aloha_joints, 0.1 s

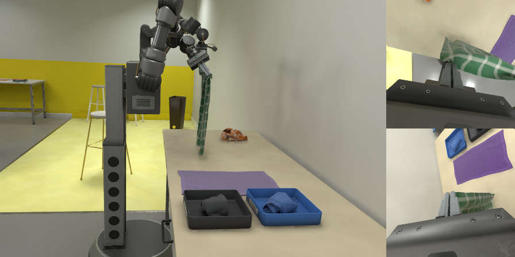R joints 167 4 -112 137 -76 35 118, 373 -206 1309, 49 -53 -70, -82 0 -57, 2. L joints 149 11 -103 107 -69 55 10, 380 63 1313, 0 0 -100, 0 -100 0, 2. Torso joints 782. Base. Camera 56 -1819 1385, 15 96 -22, 99 -14 5
[2.606, 0.190, -1.804, 1.866, -1.204, 0.963, 0.169, 0.02, 2.914, 0.064, -1.960, 2.389, -1.331, 0.608, 2.058, 0.02, 0.782, 0.000, 0.000, 0.000]

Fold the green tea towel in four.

[2.601, 0.165, -1.797, 1.844, -1.202, 0.964, 0.177, 0.00, 2.918, 0.090, -1.967, 2.413, -1.336, 0.598, 2.053, 0.00, 0.782, 0.000, 0.000, 0.000]
